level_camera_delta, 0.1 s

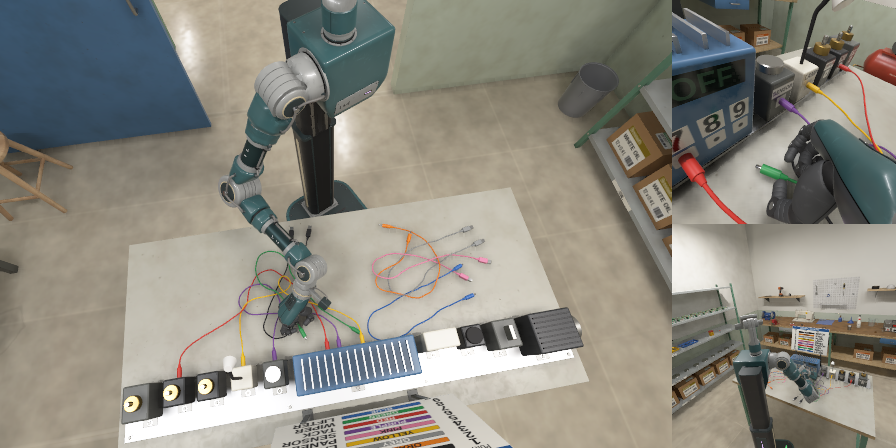R -98 1120 124, 22 91 -35, -84 0 -54, 12, tips 18 28 107, 17 66 108, 6 44 73, -10 40 62, -22 40 57. Base. Camera 1142, 1 92 39, 100 -1 0

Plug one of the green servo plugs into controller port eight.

R501502498500499500499t500500500i500500500m500500502r500500502l500500501 B500500500
